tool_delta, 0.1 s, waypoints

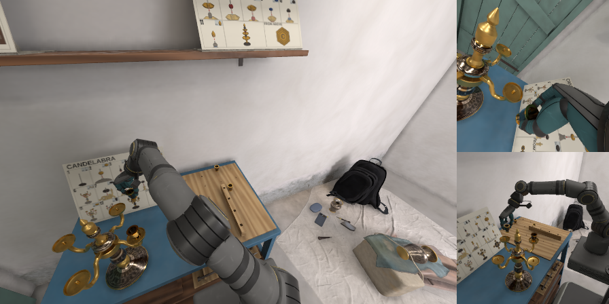R -360 454 367, 0 100 0, -100 0 3, 12, tips 13 21 105, 12 55 105, 6 38 53. Base. Camera 707, 0 59 81, 100 0 0

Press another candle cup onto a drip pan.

R541533483500500486488t502527490i505475489m500500500 B500499500
